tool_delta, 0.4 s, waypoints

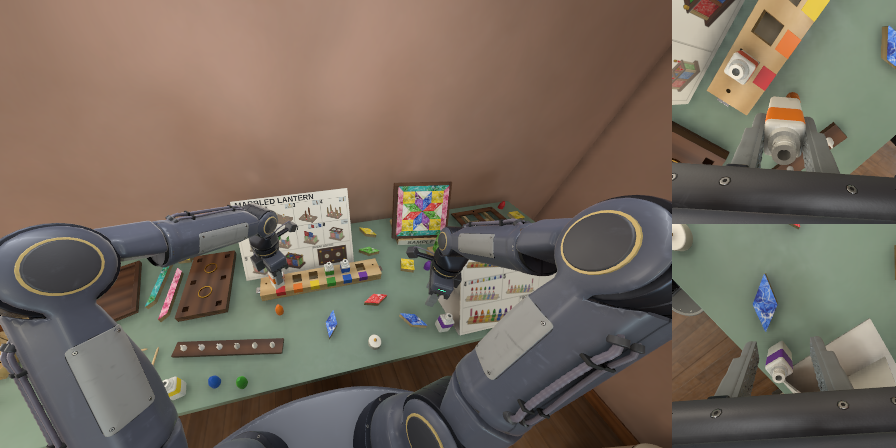R 277 593 347, -1 100 0, 34 0 94, 48. L -182 570 393, 0 100 0, 69 0 -73, 31. Base. Camera 734, 0 67 74, 100 0 0

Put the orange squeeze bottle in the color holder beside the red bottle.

R432487525500499446500 L583489540501500547494 B500500500
